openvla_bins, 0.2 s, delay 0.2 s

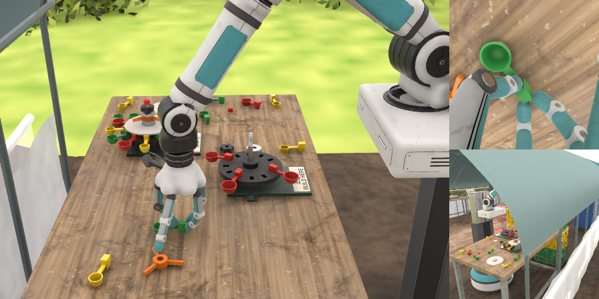R -92 156 1193, 1 89 46, 100 2 -5, 19, tips 0 -17 146, 112 -36 130, 11 14 147, -11 15 147, -110 -36 132. Base. Camera 722, -1 -89 -46

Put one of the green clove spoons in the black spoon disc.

143 91 147 128 152 141 5 128 128 128 124 129 131 128 128 128 128 128 128 130 129 130 128 128 128
